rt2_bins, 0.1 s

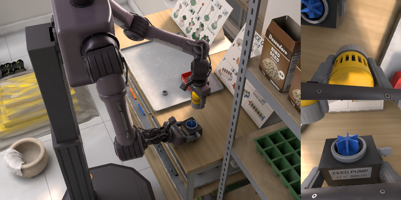R 421 -80 27, 89 24 -39, 26 -97 0, 80. L 485 14 98, 0 0 -100, -29 96 0, 57. Base. Camera -3 -1162 1454, 15 67 -73, 97 -26 -3

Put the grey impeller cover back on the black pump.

0 128 128 128 128 128 128 100 117 110 133 128 128 153 151 128 128 128
